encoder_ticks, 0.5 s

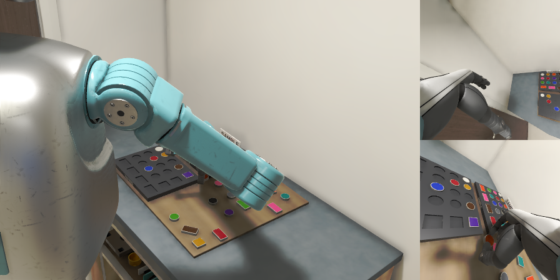R joints 14 50 -35 102 21 -54 47, 447 -330 37, 0 -1 -100, 100 -8 0, 11, tips 18 28 107, 18 64 108, 7 44 67. L joints 117 1 -59 70 66 -113 60, 472 -9 599, 0 0 -100, -100 0 0, 96, tips 15 12 123, 21 -106 124, 4 -106 125. Torso joints 436. Base. Camera -668 -440 830, 86 7 -51, 10 -99 3
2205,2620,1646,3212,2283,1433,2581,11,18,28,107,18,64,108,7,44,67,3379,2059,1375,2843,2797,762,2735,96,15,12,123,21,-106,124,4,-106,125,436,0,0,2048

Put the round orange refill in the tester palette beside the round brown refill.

2388,2421,1560,3081,2195,1304,2558,0,17,33,104,19,57,105,7,44,63,3379,2058,1375,2842,2797,762,2735,96,15,12,123,21,-106,124,4,-106,125,436,0,0,2048
